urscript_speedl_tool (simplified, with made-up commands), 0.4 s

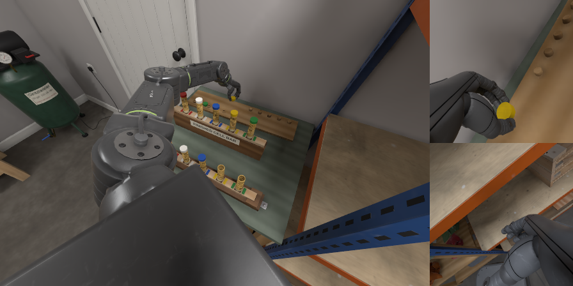R 366 489 -213, -63 48 61, 74 62 28, 81, tips 13 -10 103, 18 89 104, 3 90 105, -11 90 102, -24 88 86. L 92 525 690, 0 100 0, -79 0 -62, 21, tips 13 -22 104, 20 -56 105, 5 -56 105, -8 -34 51, -17 -33 46. Base. Head 53 53. Camera 594, 0 80 60, 100 0 0

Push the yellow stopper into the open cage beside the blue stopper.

right: speedl(in_tool([0.000, 0.000, 0.000, 0.00, 0.00, 0.00]), a=5)
right: rq_move(0)
right: set_thumb([0.000, 0.000, 0.000])
right: set_index([0.000, 0.000, 0.000])
right: set_middle([0.000, 0.000, 0.000])
right: set_ring([0.000, 0.000, 0.000])
right: set_little([0.000, 0.000, 0.000])
left: speedl(in_tool([0.102, 0.100, -0.164, 0.01, -0.02, 0.67]), a=5)
left: rq_move(236)
left: set_thumb([0.000, 0.000, 0.000])
left: set_index([0.000, 0.000, 0.000])
left: set_middle([0.000, 0.000, 0.000])
left: set_ring([0.000, -0.002, -0.009])
left: set_little([-0.001, -0.003, -0.007])
set_base([0.000, 0.000, 0.000])
set_head([0.00, 0.00])
